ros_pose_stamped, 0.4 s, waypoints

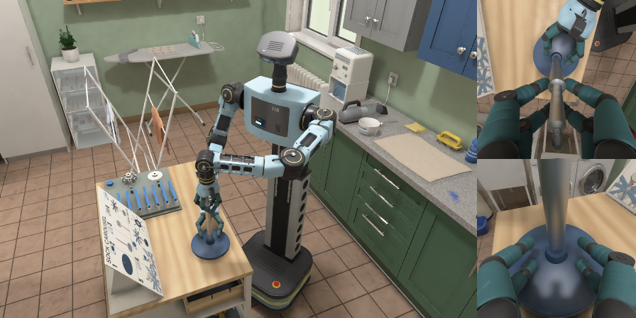R 516 -12 45, 65 58 -49, 67 -74 0, 55, tips 19 -36 131, 19 36 131, -19 36 131, -19 -36 131. L 537 18 232, 0 1 -100, -92 38 0, 15, tips 18 16 130, 19 -16 130, -19 -4 130, -19 5 130. Base. Camera 1239 735 1155, -64 -52 -57, -63 78 -1
right_pose: {position: {x: 0.5160, y: -0.0116, z: 0.0447}, orientation: {x: -0.807, y: -0.310, z: -0.469, w: 0.180}}
right_gripper: {position: 0.0555}
right_thumb: {thumb_x: 0.0187, thumb_y: -0.0360, thumb_z: 0.1311}
right_index: {index_x: 0.0186, index_y: 0.0357, index_z: 0.1313}
right_middle: {middle_x: -0.0186, middle_y: 0.0357, middle_z: 0.1314}
right_ring: {ring_x: -0.0186, ring_y: -0.0361, ring_z: 0.1312}
left_pose: {position: {x: 0.5373, y: 0.0180, z: 0.2317}, orientation: {x: -0.556, y: 0.831, z: 0.003, w: 0.001}}
left_gripper: {position: 0.0151}
left_thumb: {thumb_x: 0.0184, thumb_y: 0.0158, thumb_z: 0.1298}
left_index: {index_x: 0.0186, index_y: -0.0156, index_z: 0.1302}
left_middle: {middle_x: -0.0186, middle_y: -0.0042, middle_z: 0.1300}
left_ring: {ring_x: -0.0186, ring_y: 0.0055, ring_z: 0.1300}
base: {forward: 0.0000, left: 0.0000, turn_left: 0.000}

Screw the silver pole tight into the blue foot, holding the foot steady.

right_pose: {position: {x: 0.5158, y: -0.0120, z: 0.0408}, orientation: {x: -0.812, y: -0.307, z: -0.465, w: 0.176}}
right_gripper: {position: 0.0560}
right_thumb: {thumb_x: 0.0187, thumb_y: -0.0358, thumb_z: 0.1311}
right_index: {index_x: 0.0186, index_y: 0.0370, index_z: 0.1311}
right_middle: {middle_x: -0.0186, middle_y: 0.0397, middle_z: 0.1313}
right_ring: {ring_x: -0.0186, ring_y: -0.0377, ring_z: 0.1309}
left_pose: {position: {x: 0.5505, y: 0.0028, z: 0.2319}, orientation: {x: -0.048, y: 0.999, z: 0.002, w: -0.002}}
left_gripper: {position: 0.0012}
left_thumb: {thumb_x: 0.0190, thumb_y: -0.0043, thumb_z: 0.1199}
left_index: {index_x: 0.0186, index_y: 0.0157, index_z: 0.1119}
left_middle: {middle_x: -0.0186, middle_y: 0.0249, middle_z: 0.1086}
left_ring: {ring_x: -0.0186, ring_y: -0.0240, ring_z: 0.1094}
base: {forward: 0.0000, left: -0.0006, turn_left: 0.001}
